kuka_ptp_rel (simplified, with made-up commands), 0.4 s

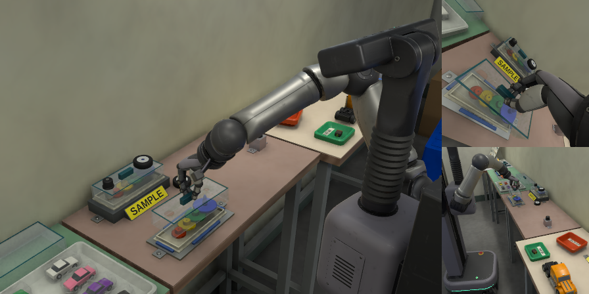R joints 149 3 63 105 -74 -57 88, 421 134 99, 1 0 -100, 99 10 1, 7, tips 13 28 104, 20 48 106, 6 48 105, -9 36 46. Torso joints 547. Base. Camera -283 669 712, 65 -58 -49, -66 -75 1

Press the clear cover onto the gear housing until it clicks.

PTP_REL {A1 -0.85, A2 0.75, A3 0.06, A4 1.00, A5 -1.90, A6 1.19, A7 -0.46}
GRIP(0.0)
